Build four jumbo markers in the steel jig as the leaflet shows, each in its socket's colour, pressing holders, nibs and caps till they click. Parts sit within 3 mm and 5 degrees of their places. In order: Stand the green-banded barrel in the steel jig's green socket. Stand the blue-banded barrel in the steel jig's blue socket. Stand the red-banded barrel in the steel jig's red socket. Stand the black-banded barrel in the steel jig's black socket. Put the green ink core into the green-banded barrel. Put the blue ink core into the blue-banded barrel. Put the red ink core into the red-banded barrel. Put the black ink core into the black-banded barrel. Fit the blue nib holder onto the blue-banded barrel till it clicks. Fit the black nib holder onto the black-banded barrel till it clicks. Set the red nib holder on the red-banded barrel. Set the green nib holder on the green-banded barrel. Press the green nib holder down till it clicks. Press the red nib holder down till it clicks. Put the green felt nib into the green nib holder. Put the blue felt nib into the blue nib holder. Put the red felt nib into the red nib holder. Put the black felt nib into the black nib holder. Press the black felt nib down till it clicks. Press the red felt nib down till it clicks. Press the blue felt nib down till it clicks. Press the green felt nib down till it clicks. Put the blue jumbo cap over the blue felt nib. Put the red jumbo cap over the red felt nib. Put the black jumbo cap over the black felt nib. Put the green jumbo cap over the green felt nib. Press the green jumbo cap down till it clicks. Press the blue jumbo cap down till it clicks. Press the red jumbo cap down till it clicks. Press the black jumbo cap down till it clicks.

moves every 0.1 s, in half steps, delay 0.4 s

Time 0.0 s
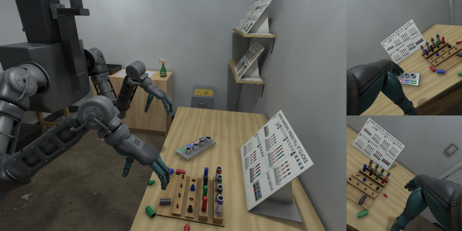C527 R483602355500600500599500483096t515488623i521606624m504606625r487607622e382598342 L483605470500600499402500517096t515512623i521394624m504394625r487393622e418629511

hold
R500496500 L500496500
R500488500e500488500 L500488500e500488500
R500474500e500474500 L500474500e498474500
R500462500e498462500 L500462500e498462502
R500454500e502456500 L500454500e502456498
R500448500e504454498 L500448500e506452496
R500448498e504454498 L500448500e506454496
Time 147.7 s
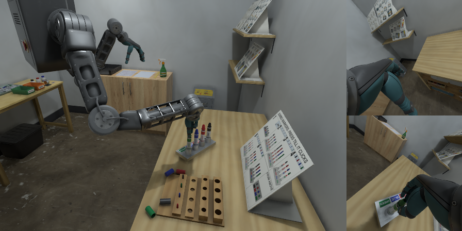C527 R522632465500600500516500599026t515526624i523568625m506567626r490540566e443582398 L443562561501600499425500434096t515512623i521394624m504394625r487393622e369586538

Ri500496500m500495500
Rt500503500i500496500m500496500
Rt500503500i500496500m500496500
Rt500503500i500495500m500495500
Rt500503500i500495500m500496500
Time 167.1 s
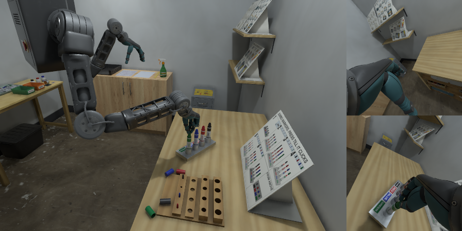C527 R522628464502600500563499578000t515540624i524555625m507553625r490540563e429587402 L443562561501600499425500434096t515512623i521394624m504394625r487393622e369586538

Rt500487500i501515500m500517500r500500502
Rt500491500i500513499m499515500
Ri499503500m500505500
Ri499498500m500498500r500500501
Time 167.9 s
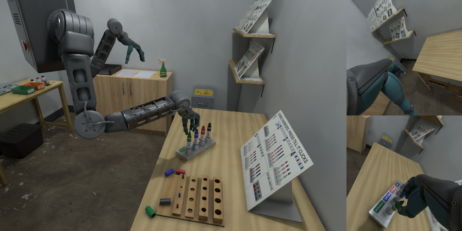C527 R522628464502600500563499578029t515526624i524571625m506571625r490540565e429587402 L443562561501600499425500434096t515512623i521394624m504394625r487393622e369586538

R489464438500512502500e472492476
R482488410500514502500t500504500i500496500m500496500e455492469
R480510402500516502500
R482524400500520500500t500501500i500499500m500499500
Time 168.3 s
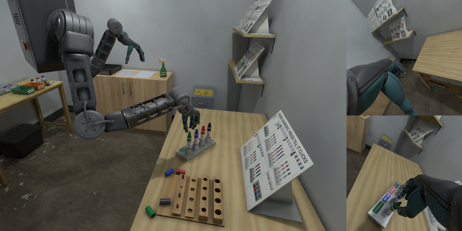C527 R522623464502600500564499577027t515526624i524568625m506568625r490540566e429587401 L443562561501600499425500434096t515512623i521394624m504394625r487393622e369586538

R482530402500520500500t500509498i499496499m500497499r500500499
R480534402500522500500t500501500i499500500m500501500r500500501
R482534402500522502500t501510497i499495499m500496499r500500499
R482536400498522502500t502517494i499491498m499491497r500500497
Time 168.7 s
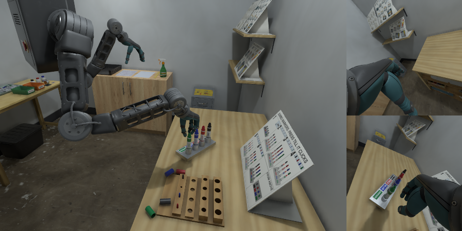C527 R518623443501600500573499568021t515529624i524565625m506565625r490540566e418585394 L443562561501600499425500434096t515512623i521394624m504394625r487393622e369586538

R482536400498522500500t500502500i501500500m500499500r500500499
R480536402500522500500t499490503i501504501m500503502r500500502
R480540404500520500500
R484544410500518500500r500500501
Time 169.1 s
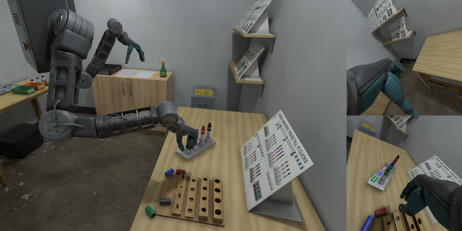C527 R514630422500600500583500556005t516540621i522559624m506560623r490540565e408582390 L443562561501600499425500434096t515512623i521394624m504394625r487393622e369586538

R485550418500516502500
R487554438500514502500e494488486
R493554460498510500500e500488486
R494548478498506500500e502496496
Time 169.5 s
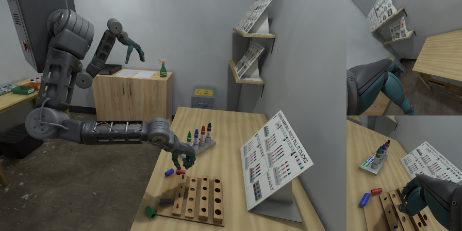C527 R511637404500600500590500544016t515532624i523563625m506563625r490540566e402580389 L443562561501600499425500434096t515512623i521394624m504394625r487393622e369586538

R498536494
R500522500500502500500
hold
hold
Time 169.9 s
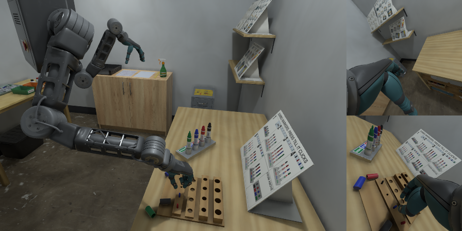C527 R509648392499600500593501536018t515530624i523563625m506563625r490540566e401578387 L443562561501600499425500434096t515512623i521394624m504394625r487393622e369586538

hold
hold
hold
R502510504500500498500
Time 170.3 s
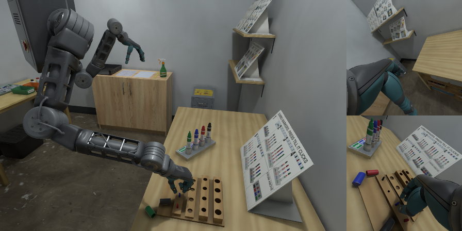C527 R509652392499600500594501535018t515530624i523563625m506563625r490540566e402579388 L443562561501600499425500434096t515512623i521394624m504394625r487393622e369586538

R504518506500498498500
R502520506
R502516504
R500518502
R498520502
R498516500
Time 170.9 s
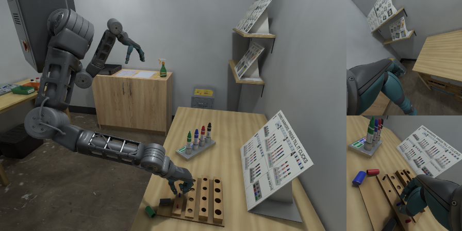C527 R509655393500600500593500536018t515530624i523563625m506563625r490540566e402580388 L443562561501600500425500434096t515512623i521394624m504394625r487393622e369586538

R500510500
hold
hold
Rt500505500i500496500m500495500
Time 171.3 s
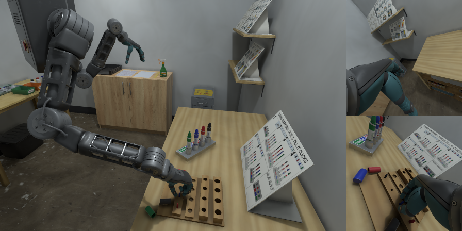C527 R509658393500600500593500536018t515530624i523563625m506563625r490540566e403580389 L443562561501600499425500434096t515512623i521394624m504394625r487393622e369586538

hold
Rt500505500i500496500m500495500
Rt500504500i500496500m500495500
Rt500504500i500496500m500495500
Rt500504500i500496500m500495500
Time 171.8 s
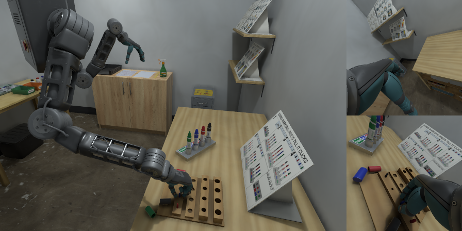C527 R509659393500600500593500536013t515533624i524561625m506561625r490540566e404581389 L443562561501600499425500434096t515512623i521394624m504394625r487393622e369586538

Rt500504500i500496500m500495500
Rt500505500i500495500
Rt500502499i500499500m500499499
Rt500503498m500499498r500500498
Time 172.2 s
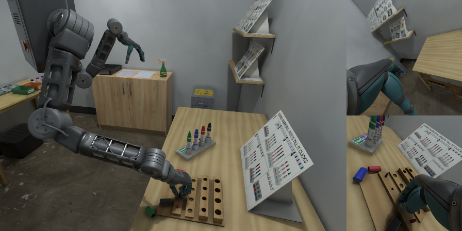C527 R509659393500600500593500536003t515537624i524557625m506555626r490540566e404581389 L443562561501600499425500434096t515512623i521394624m504394625r487393622e369586538

R500500500i499500499m500499499
R500490500t500504499i499498499m500498499r500500498
R500476500r500501498
R500456500
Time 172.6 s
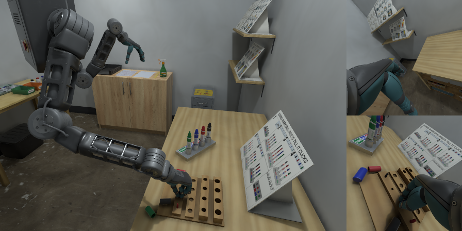C527 R509659393500600500593500536000t515540625i524554626m506551626r490540566e404581389 L443562561501600499425500434096t515512623i521394624m504394625r487393622e369586538

R500440504500498500500
R508426524500492500500
R515422550500484498500
R523430574502480498500
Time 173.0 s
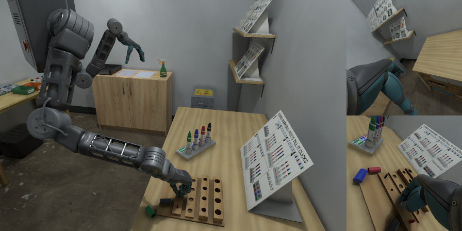C527 R509657393500600500593500536000t516540624i524555625m506551625r490541563e403580389 L443562561501600499425500434096t515512623i521394624m504394625r487393622e369586538

R525442586502476500500
R528452593502474500500
R530456595502474498500e546508503
R530458597502472498500e552510505
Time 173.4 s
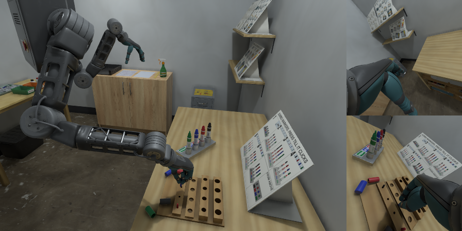C527 R510642398501600500591499541000t516541624i524555626m506551625r490541563e401578386 L443562561501600499425500434096t515512623i521394624m504394625r487393622e369586538

R528458599502470498500
R530460597502470498500
R528460595502470498500
R528460597502470498500
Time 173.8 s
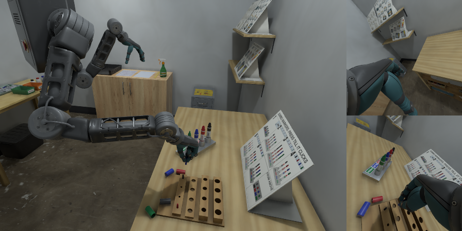C527 R516632417501600501582498557000t516541624i524555626m506551625r490541563e409578385 L443562561501600499425500434096t515512623i521394624m504394625r487393622e369586538

R530460597502472498500
R530460597502474498500
R528464597502474500500
R528472595502476500500e573502541
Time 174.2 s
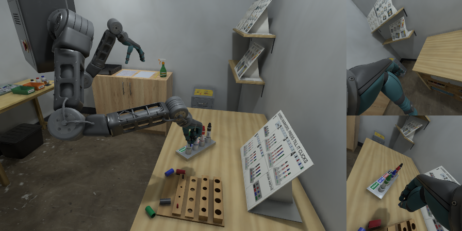C527 R522623437503600502568497573000t516541624i524555626m506551625r490541563e422579386 L443562561501600500425500434096t515512623i521394624m504394625r487393622e369586538

R528484589502480498500
R521508570502484498500
R511530544502490500500
R506536520502494500500
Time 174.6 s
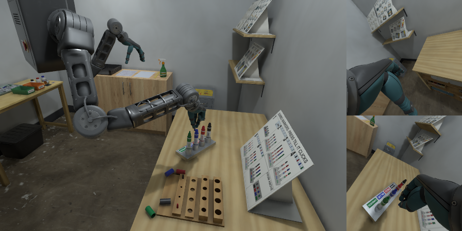C527 R528615458503600504552495585000t516541624i524555626m506551625r490541563e439578390 L443562561501600500425500434096t515512623i521394624m504394625r487393622e369586538

R502528508
R500516502
hold
hold
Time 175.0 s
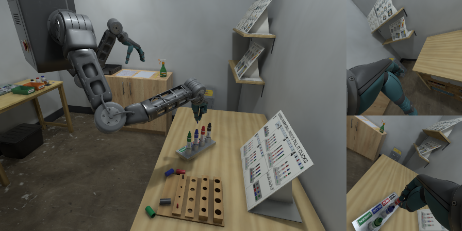C527 R532617473503600505541494591000t516541624i524555626m506551625r490541563e449580399 L443562561501600500425500434096t515512623i521394624m504394625r487393622e369586538

hold
hold
R500508496502500500500
R498514494506500498500
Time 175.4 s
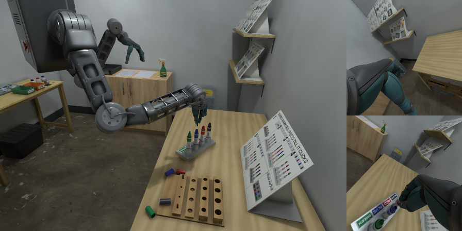C527 R532619473503600506541494591000t516541624i524555626m506551625r490541563e448580399 L443562561501600499425500434096t515512623i521394624m504394625r487393622e369586538

R496520494508500498500
R496520494506500498500
R500516498
R502514500502500500500
R500512500
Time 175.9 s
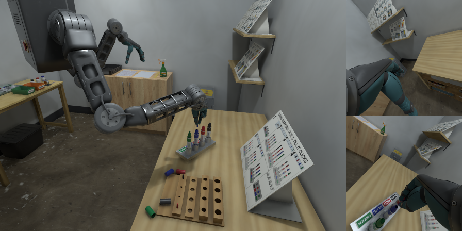C527 R532621473504600508540491591000t516541624i524555626m506551625r490541563e447580399 L443562561501600499425500434096t515512623i521394624m504394625r487393622e369586538

R500512500
R500516500
R500516500
R500512500
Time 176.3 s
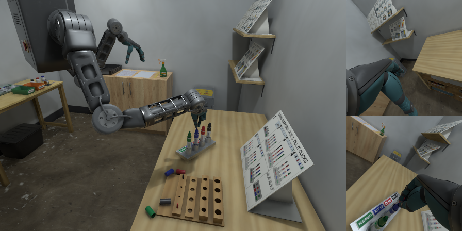C527 R532625473504599511540488591000t516541624i524555626m506551625r490541563e445581399 L443562561501600499425500434096t515512623i521394624m504394625r487393622e369586538

R500508500
hold
R500502500
hold
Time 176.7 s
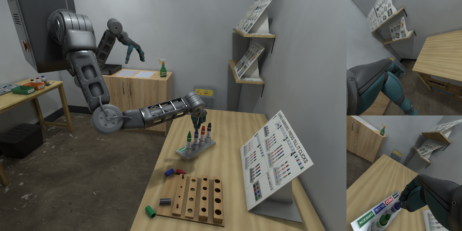C527 R532628472504599511540488591000t516541624i524555626m506551625r490541563e445582400 L443562561501600499425500434096t515512623i521394624m504394625r487393622e369586538

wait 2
Rt500501499i500499499m500500501
Rt500495500i500504500m500507501r500499501
Rt499488500i501511500m500515500r500499503
Rt499486500i500512500m500515500r500499503
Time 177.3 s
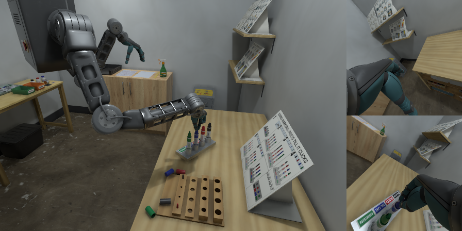C527 R532629472504599511540488591000t516541624i524555626m506551625r490541563e445582400 L443562561501600499425500434096t515512623i521394624m504394625r487393622e369586538

Rt500490500i500510500m500513500
Ri499505500m500506500
Ri500501500m500501500
Ri500499500
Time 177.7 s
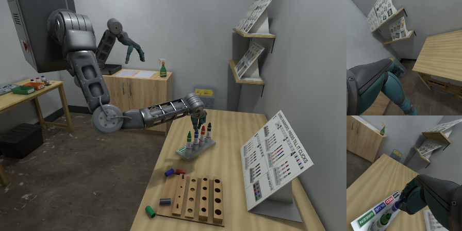C527 R532629472504599511540488591013t515533624i524562625m506561625r490540565e445582400 L443562561501600499425500434096t515512623i521394624m504394625r487393622e369586538

R500484498
R498456492500502500500
R493446468498508500500
R481462430498514502500
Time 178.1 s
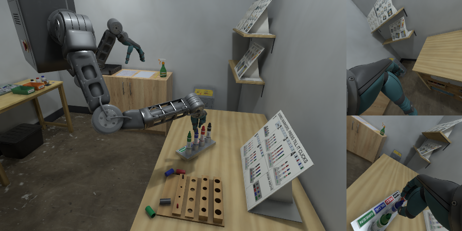C527 R532629472504599511540488591028t515526624i524569625m506569625r490540566e445582400 L443562561501600499425500434096t515512623i521394624m504394625r487393622e369586538

R472488401498518502500t500504500i500495500m500496500
R468508391498522502500e427494457
R470520391496524502500t500501500i500499500m501500500e423496467
R470528391496526502500t501509498i499496499m500496499r500500499
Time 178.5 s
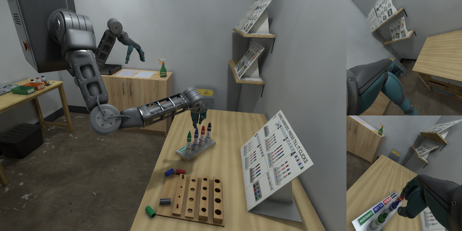C527 R530620465504599510545489588027t515526624i524568625m506568625r490540566e442580394 L443562561501600499425500434096t515512623i521394624m504394625r487393622e369586538

R470530391496526502500t500501500i500499500m500498500r500500501
R470530391496528504500t500507498i499495499m499496499r500500499
R470528393496528504500t499497501i500501500m500501500r500500501
R472528393496528502500
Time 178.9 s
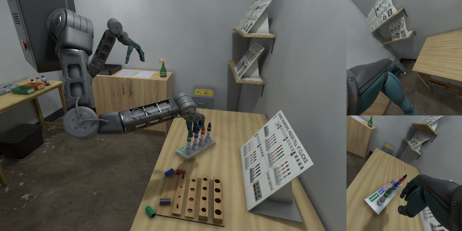C527 R525622445505600507558491581021t515529624i524564625m507565625r490540566e430579387 L443562561501600499425500434096t515512623i521394624m504394625r487393622e369586538

R470528393496528502500m500501501
R470530393496528504500
R470530393498528504500
R472532393498526504500
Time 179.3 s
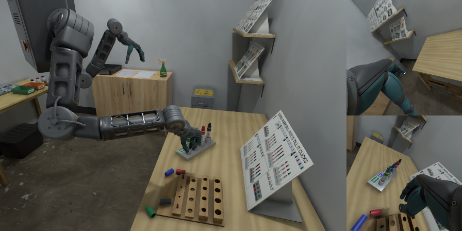C527 R518629420504600504575495566016t515532624i523562625m506563625r490540566e413577382 L443562561501600499425500434096t515512623i521394624m504394625r487393622e369586538

R472538395498524502500
R474546402498522502500
R477552422498518502500
R485556446498514502500
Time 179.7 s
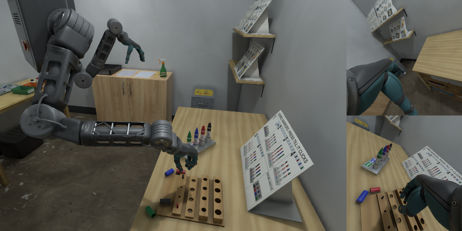C527 R513635400502600502586497552018t515531624i523563625m506563625r490540566e405575381 L443562561501600499425500434096t515512623i521394624m504394625r487393622e369586538

R492552472498510502500
R496540490
R500524498
R500510500
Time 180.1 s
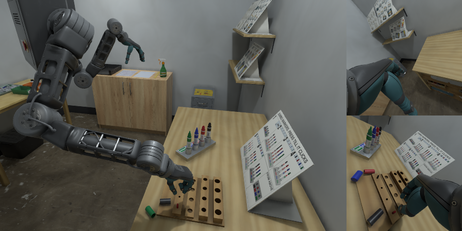C527 R507646380500600501593500538018t515530624i523563625m506563625r490540566e401575382 L443562561501600499425500434096t515512623i521394624m504394625r487393622e369586538

hold
hold
R500500500
hold
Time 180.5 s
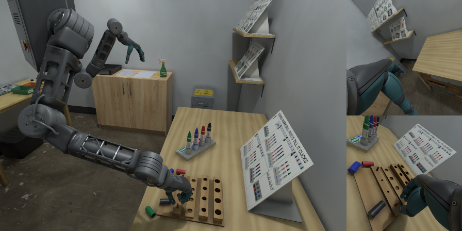C527 R507652379499600500593500536018t515530624i523563625m506563625r490540566e402576383 L443562561501600499425500434096t515512623i521394624m504394625r487393622e369586538

hold
R500508504
R500518508500502500500
R500522508
R500518504
R500518500
R500518500
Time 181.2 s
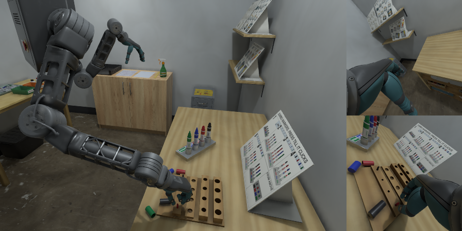C527 R507653379499600500593500536018t515530624i523563625m506563625r490540566e402576383 L443562561501600499425500434096t515512623i521394624m504394625r487393622e369586538

R500514502
R500510500
R500506500
hold
